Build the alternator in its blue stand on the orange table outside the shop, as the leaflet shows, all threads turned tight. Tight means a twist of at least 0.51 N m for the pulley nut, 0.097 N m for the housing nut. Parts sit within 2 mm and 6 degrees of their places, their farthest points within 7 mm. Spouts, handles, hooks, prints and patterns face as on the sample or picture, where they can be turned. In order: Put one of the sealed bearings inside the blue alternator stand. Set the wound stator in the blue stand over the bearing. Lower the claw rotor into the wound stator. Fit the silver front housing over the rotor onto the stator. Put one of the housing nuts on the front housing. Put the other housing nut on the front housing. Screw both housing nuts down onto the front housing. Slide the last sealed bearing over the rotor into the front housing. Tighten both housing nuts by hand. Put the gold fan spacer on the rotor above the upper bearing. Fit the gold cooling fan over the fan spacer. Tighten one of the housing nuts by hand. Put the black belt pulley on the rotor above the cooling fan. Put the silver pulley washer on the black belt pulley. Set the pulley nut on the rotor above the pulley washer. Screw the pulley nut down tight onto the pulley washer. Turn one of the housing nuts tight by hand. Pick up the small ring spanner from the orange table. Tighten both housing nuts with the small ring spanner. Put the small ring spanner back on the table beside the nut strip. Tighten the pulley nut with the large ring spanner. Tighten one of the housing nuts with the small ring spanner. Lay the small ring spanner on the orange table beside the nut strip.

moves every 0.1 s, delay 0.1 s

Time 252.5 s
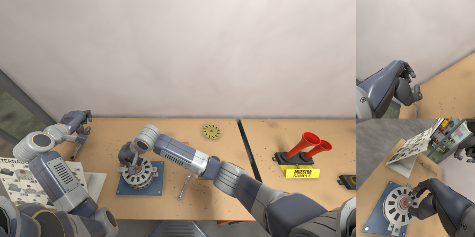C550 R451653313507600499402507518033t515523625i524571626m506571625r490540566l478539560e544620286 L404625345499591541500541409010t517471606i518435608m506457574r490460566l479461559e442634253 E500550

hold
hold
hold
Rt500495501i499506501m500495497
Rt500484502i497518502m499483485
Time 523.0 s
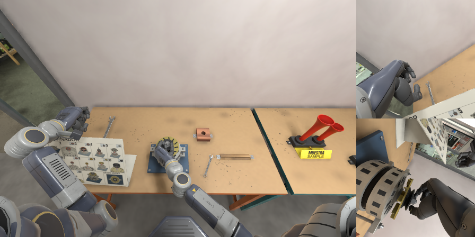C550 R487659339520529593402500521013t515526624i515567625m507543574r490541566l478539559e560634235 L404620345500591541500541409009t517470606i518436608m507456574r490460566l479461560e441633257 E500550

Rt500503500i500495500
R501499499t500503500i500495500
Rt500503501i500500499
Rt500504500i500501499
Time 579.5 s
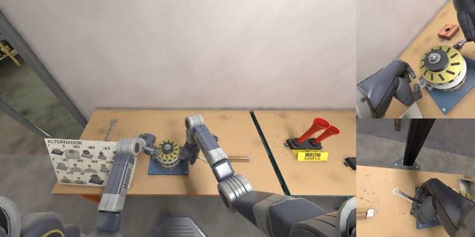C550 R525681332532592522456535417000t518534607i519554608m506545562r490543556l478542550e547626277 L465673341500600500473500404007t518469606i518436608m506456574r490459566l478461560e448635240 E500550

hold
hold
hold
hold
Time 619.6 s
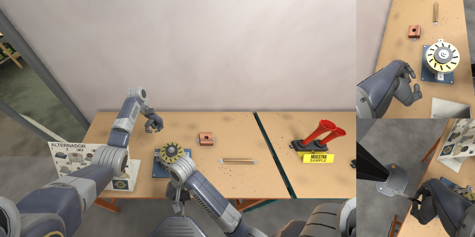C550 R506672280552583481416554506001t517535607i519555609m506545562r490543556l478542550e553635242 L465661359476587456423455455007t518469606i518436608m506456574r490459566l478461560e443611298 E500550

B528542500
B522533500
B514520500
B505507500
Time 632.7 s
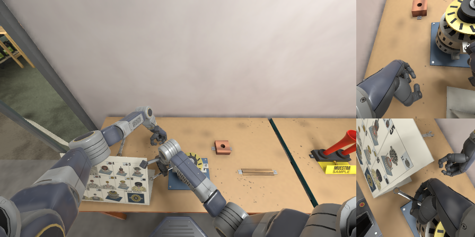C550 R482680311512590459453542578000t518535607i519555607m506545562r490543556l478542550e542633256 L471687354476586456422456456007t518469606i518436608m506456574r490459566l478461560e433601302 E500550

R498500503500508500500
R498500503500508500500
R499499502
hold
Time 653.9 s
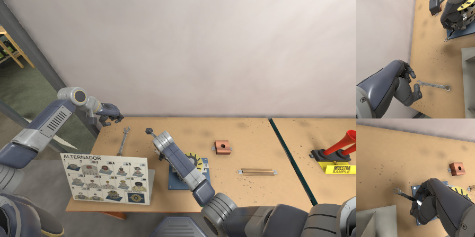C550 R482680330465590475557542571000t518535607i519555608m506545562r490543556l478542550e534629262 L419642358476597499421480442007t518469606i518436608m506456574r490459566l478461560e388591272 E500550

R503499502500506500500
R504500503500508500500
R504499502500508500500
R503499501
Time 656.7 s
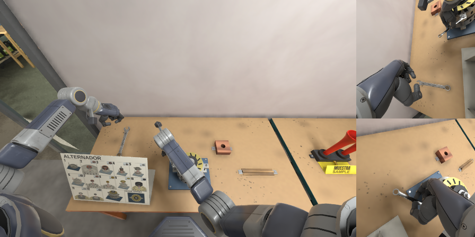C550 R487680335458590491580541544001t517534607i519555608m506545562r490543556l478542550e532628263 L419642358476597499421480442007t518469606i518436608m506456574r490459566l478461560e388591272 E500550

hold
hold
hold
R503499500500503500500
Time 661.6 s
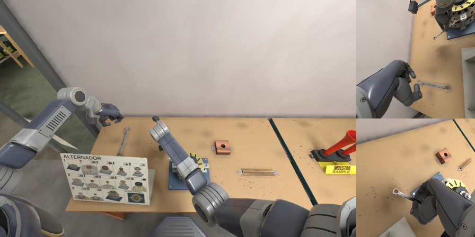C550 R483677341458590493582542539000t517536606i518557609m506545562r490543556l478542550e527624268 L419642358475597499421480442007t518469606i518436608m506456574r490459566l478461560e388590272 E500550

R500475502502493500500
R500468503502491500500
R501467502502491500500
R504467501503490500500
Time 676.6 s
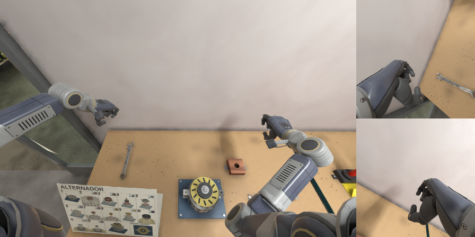C550 R599633345500591540500460591017t517524607i517569608m506543574r490540566l479539560e552633256 L420629353479598495452485413019t517477606i517430608m506456574r490459566l478461560e378563268 E500550

L503508479502481500500
L503515483502482499500e498505494
L503519487502482499500
L502518492503481499500
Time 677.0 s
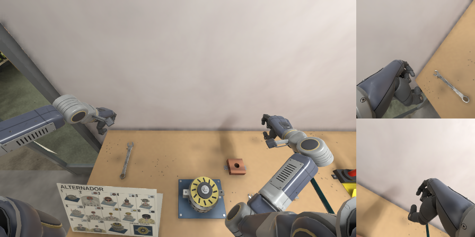C550 R599633345500591540500460591017t517524607i517569608m506543574r490540566l479539560e552633256 L421634345481598493478488403019t517477606i517430608m506456574r490459566l478461560e377562263 E500550

L501516495503481499500
L501517496503482500500
L501518497503482500500
L501520497502481499500e507521508
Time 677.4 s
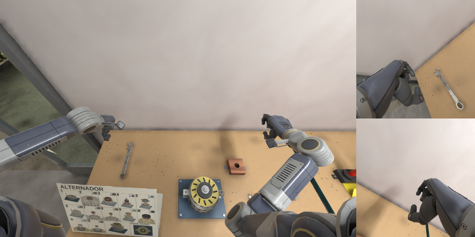C550 R599633345500591540500460591017t517524607i517569608m506543574r490540566l479539560e552633256 L422641343484598492505493400019t517477606i517430608m506456574r490459566l478461560e378571264 E500550

L501521497502481499500
L501523498503482500500
L501524498503482500500
L499525499503482500500
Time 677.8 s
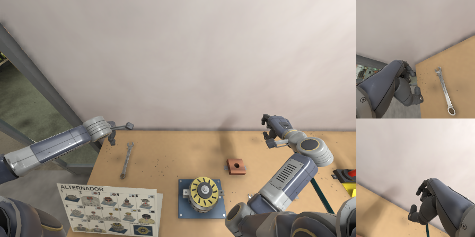C550 R599633345500591540500460591017t517524607i517569608m506543574r490540566l479539560e552633256 L422652343487599491533496406019t517477606i517430608m506456574r490459566l478461560e381581267 E500550

L500525499502482499500e513523508
L500525499502482499500e514522508
L500524499503482500500e515522508
L500524499503482500500e516522507
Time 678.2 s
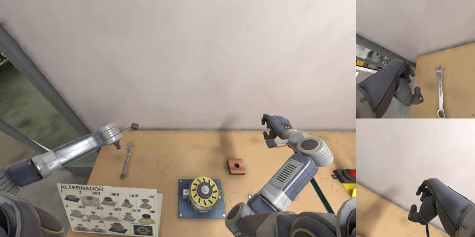C550 R599633345500591540500460591017t517524607i517569608m506543574r490540566l479539560e552633256 L422663343491599492557498418019t517477606i517430608m506456574r490459566l478461560e387592269 E500550

L500525499503482500500e518522507
L500525499503481500500e519521506
L500525499503481499500e519519506
L500525499502482499500
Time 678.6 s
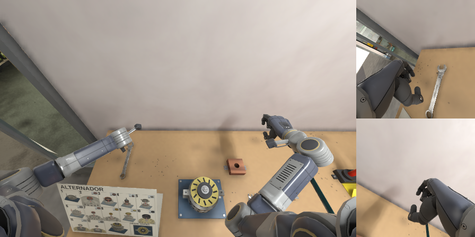C550 R599633345500591540500460591017t517524607i517569608m506543574r490540566l479539560e552634256 L422674343494600494578501437019t517477606i517430608m506456574r490459566l478461560e394602272 E500550

L500524499502482500500
L500524498503482500500
L500525499503482499500
L500525499503482499500
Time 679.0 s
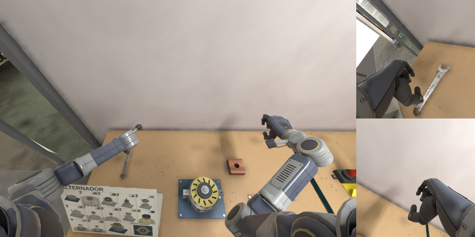C550 R598634345500591540500460591017t517524607i517569608m506543574r490540566l479539560e552633256 L421685343496600496592502461019t517477606i517430608m506456574r490459566l478461560e403609274 E500550

L500524498503482500500e520510511
L500524498503483500500e520508512
L500523499503483499500
L501519499502486499500
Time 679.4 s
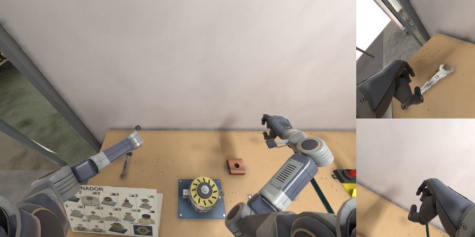C550 R598633345500591540500460591017t517524607i517569608m506543574r490540566l479539560e552633256 L421696343498600499599502487019t517477606i517430608m506456574r490459566l478461560e411614278 E500550

L500512499501491500500
L500505499501496500500
L500501499
L500500498500500500500
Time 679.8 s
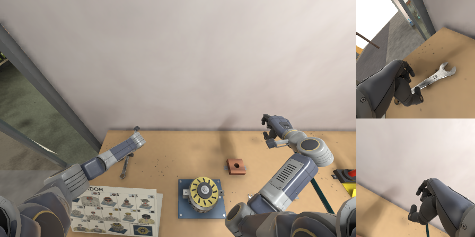C550 R598633345500591540500460591017t517524607i517569608m506543574r490540566l479539560e551633256 L422701343498600500600502499019t517477606i517430608m506456574r490459566l478461560e417616280 E500550

hold
L500500499
L501507500
L503514500
L503517499
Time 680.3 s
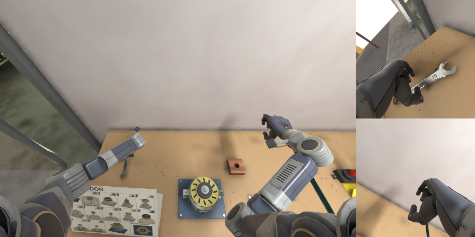C550 R598633345500591540500460591017t517524607i517569608m506543574r490540566l479539560e552633256 L422704343498600500600502499019t517477606i517430608m506456574r490459566l478461560e418616281 E500550

L501515499
L500511499
L500507499
L500503499
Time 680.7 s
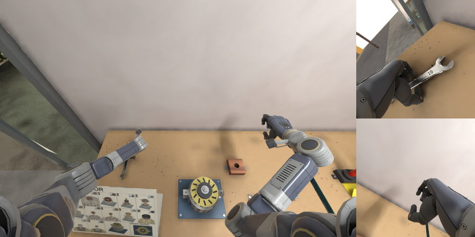C550 R598633345500591540500460591017t517524607i517569608m506543574r490540566l479539560e551633256 L422710343498600500600502499019t517477606i517430608m506456574r490459566l478461560e422617282 E500550

hold
hold
L500500499
hold
L500501499
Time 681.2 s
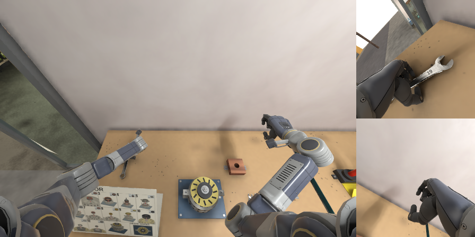C550 R598633345500591540500460591017t517524607i517569608m506543574r490540566l479539560e552633256 L422711343498600500600502499019t517477606i517430608m506456574r490459566l478461560e423617282 E500550

hold
hold
L500500499
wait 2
Lt500496500i500504500
Li501505500
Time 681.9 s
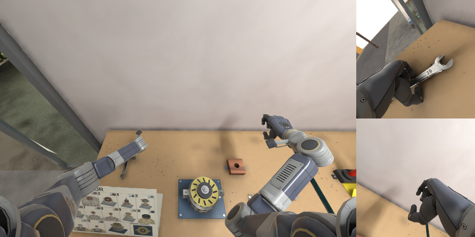C550 R598633345500591540500460591017t517524607i517569608m506543574r490540566l479539560e552633256 L422711343498600500600502499019t517477606i517430608m506456574r490459566l478461560e424617283 E500550

Lt501496500i501505500
Li501505500
Lt500498500i500505500
Lt500498500i500505500
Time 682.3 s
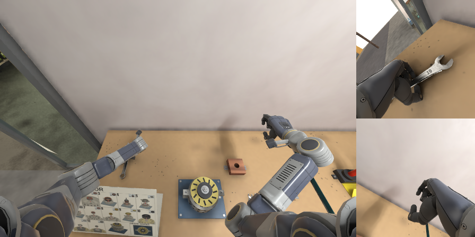C550 R598633345500591540500460591017t517524607i517569608m506543574r490540566l479539560e552633256 L422711343498600500600502499011t518472606i518436608m506456574r490459566l478461560e424617283 E500550

Lt500497500i500505500
L500500498t500501500i500501500
Lt500498499i500502498m500500499r500500499l501500499
L500501499t500495498i501504497m500500497r500500497l501500497
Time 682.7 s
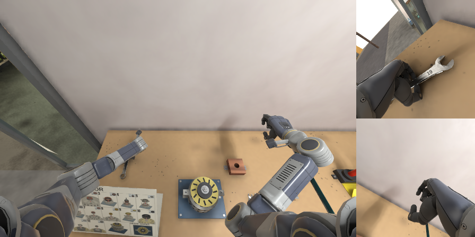C550 R598633345500591540500460591017t517524607i517569608m506543574r490540566l479539560e552633256 L422711343498600500600502499009t517472606i518439608m506456574r490459566l478461560e424617283 E500550

hold
Lt500496499i501506498m500500497r500500497l501500497
Lm500500497r500500497l501499497
Lm500500497
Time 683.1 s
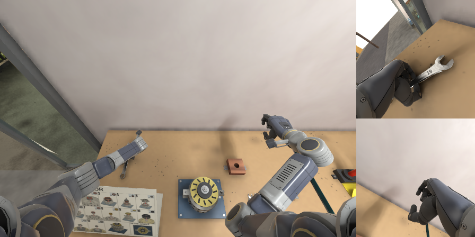C550 R598633345500591540500460591017t517524607i517569608m506543574r490540566l479539560e551633256 L422711343498600500600502499006t517469606i518439607m506456570r490460562l479461556e424617283 E500550

Lm500500497r500500497l500500498
Lm500500497l500500498
Lm500500497r500499497l500500498
L500499499
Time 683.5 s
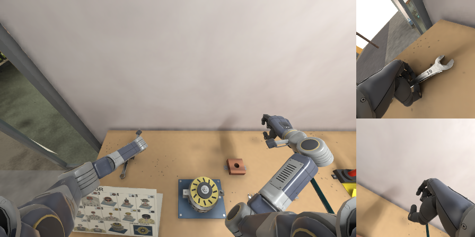C550 R598633345500591540500460591017t517524607i517569608m506543574r490540566l479539560e551633256 L422711343498600500600502499006t517469606i518439608m506456566r491460559l479460553e424617283 E500550

L500497499m500499498l500499499
L499495498m500499498r499499499
L499492498
L500490499t500498498i501505498r499499500l500499500
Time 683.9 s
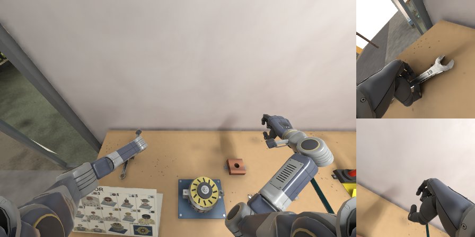C550 R598633345500591540500460591017t517524607i517569608m506543574r490540566l479539560e552633256 L422710343498600500600502499006t518469607i518439608m506455563r490458557l479460552e423617282 E500550

L500488499500500500500m500500502l500499501
L500486499r500500501l500500501
L499486499
L500488499
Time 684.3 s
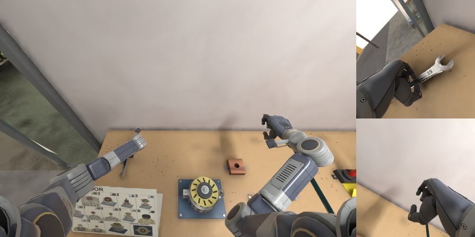C550 R598633345500591540500460591017t517524607i517569608m506543574r490540566l479539560e552633256 L422705343498600500600502499006t518469607i518439608m506455565r490458558l478459552e420617281 E500550

L500492499
Lm500501501r500500501l501500501
hold
hold
L502486499500504500500
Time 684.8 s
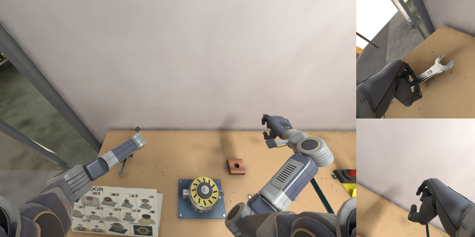C550 R598633345500591540500460591017t517524607i517569608m506543574r490540566l479539560e552633256 L422703343498600500600502499006t518469607i518439608m506456566r490458559l479459553e419617280 E500550

L503472499500507500500e484495494
L503463499500510500500e479492493
L504461498500511500500e480491493
L507460498500512500500e482491494
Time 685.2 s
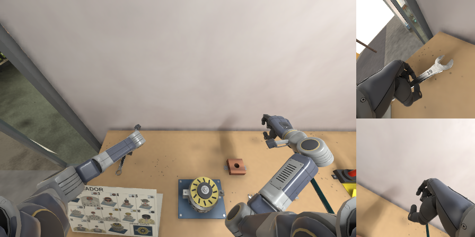C550 R598633345500591540500460591017t517524607i517569608m506543574r490540566l479539560e552633255 L423693343498600500599502489006t518469607i518439609m506456566r490458559l479459553e413615277 E500550

L510461499500512500500e484491497
L512468500500514500500e487491499
L514475500500516500500e489491499
L516481499500517500500e490492499
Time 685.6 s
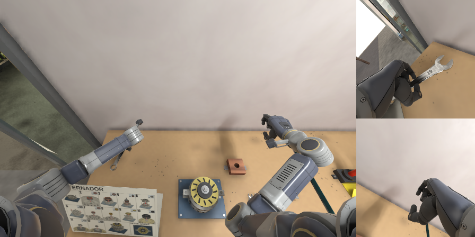C550 R599633345500591540500460591017t517524607i517569608m506543574r490540566l479539560e552633256 L427677343498600500596502471006t518469607i518439609m506456566r490458559l479459553e405611275 E500550

L517483498500518500500e491492500
L518484498500519500500e492491501
L519485499500519500500e493491503
L521486499500518500500e494491504
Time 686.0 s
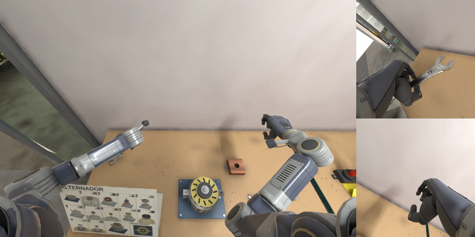C550 R599633345500591540500460591017t517524607i517569608m506543574r490540566l479539560e552633256 L434670343498600501584502446006t518469607i518439609m506456566r490458559l479459553e401608274 E500550

L521485499500518500500e494490504
L521485499500519499500e493489504
L520485499500519499500e493489504
L520485498500518500500e494489505
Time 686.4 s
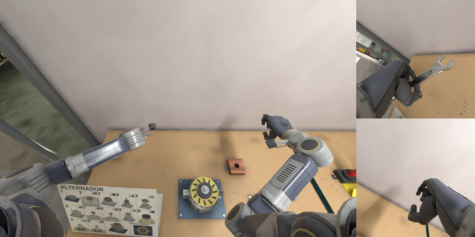C550 R598633345500591540500460591017t517524607i517569608m506543574r490540566l479539560e552633256 L443664343499600501566502425006t518469607i518439609m506456566r490458559l479459553e398603276 E500550

L520485498500518500500e495489506
L520485499500519500500e495488506
L520485499500519500500e495488506
L520486498500518500500e496488507
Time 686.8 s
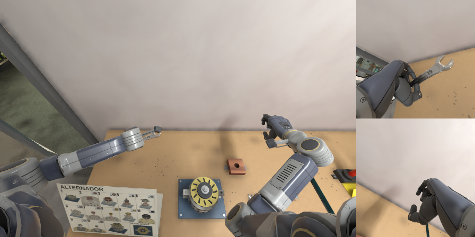C550 R598633345500591540500460591017t517524607i517569608m506543574r490540566l479539560e552633256 L452658343499600501542502409006t518469607i518439609m506456566r490458559l479459553e396598278 E500550

L521488497500518499500e497488507
L521490497500519499500e497488506
L521491497500519500500e498488507
L521493496500518500500e500489508
